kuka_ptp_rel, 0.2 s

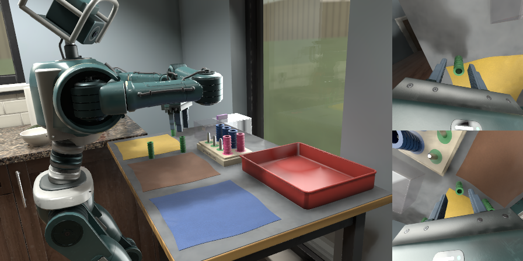R joints 89 10 -85 99 -90 96 -46, 386 35 102, 0 -1 -100, -71 -71 0, 50. L joints 84 61 -88 111 85 -88 25, 426 273 50, 1 0 -100, -43 -90 -1, 51. Torso joints 416. Base. Camera -12 -1052 406, 37 89 -27, 91 -40 -6

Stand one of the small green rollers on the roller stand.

R: PTP_REL {A1 -2.79, A2 -0.04, A3 -2.59, A4 0.18, A5 -3.18, A6 -2.82, A7 0.17}
L: PTP_REL {A1 -0.01, A2 0.07, A3 0.00, A4 0.04, A5 -0.01, A6 0.03, A7 -0.03}
